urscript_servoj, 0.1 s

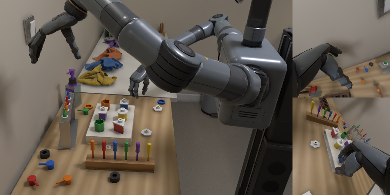R joints 6 96 -23 132 92 -37 -16, 451 -261 129, 0 0 -100, 60 80 0, 36, tips 17 21 124, 26 73 125, 6 73 125, -13 40 66. L joints 100 67 -66 78 -104 90 -129, 639 200 462, 0 0 -100, -94 -34 0, 96, tips 17 13 122, 29 -106 123, 6 -107 125, -18 -107 121. Torso joints 653. Base. Camera 278 961 764, 10 -88 -47, -99 -14 6
servoj([0.1000, 1.6688, -0.4021, 2.3043, 1.6083, -0.6466, -0.2731]) # right
rq_move(160) # right
set_thumb([0.017, 0.021, 0.124]) # right
set_index([0.026, 0.073, 0.125]) # right
set_middle([0.006, 0.073, 0.125]) # right
set_ring([-0.013, 0.040, 0.066]) # right
servoj([1.7456, 1.1704, -1.1506, 1.3657, -1.8186, 1.5766, -2.2498]) # left
rq_move(0) # left
set_thumb([0.017, 0.013, 0.122]) # left
set_index([0.029, -0.106, 0.123]) # left
set_middle([0.006, -0.107, 0.125]) # left
set_ring([-0.018, -0.107, 0.121]) # left
set_torso([0.653])
set_base([0.000, 0.000, 0.0000])

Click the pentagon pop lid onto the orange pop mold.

servoj([-0.0186, 1.7475, -0.3115, 2.2515, 1.9329, -0.6582, -0.6980]) # right
rq_move(159) # right
set_middle([0.006, 0.074, 0.125]) # right
set_base([0.000, 0.000, -0.0002])
